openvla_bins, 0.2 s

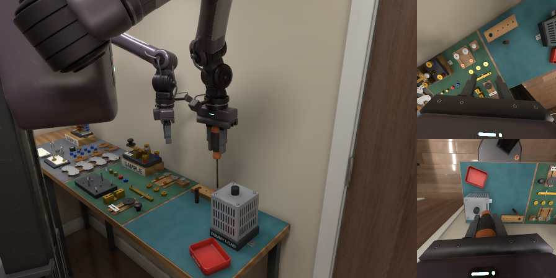R 25 24 885, 1 93 36, -80 -20 56, 29. L -154 -4 1143, 1 93 36, 24 34 -91, 44. Base. Camera 647, -1 -93 -36

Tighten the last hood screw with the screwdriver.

125 132 125 127 54 100 1 128 128 128 128 128 128 101 128 128 128
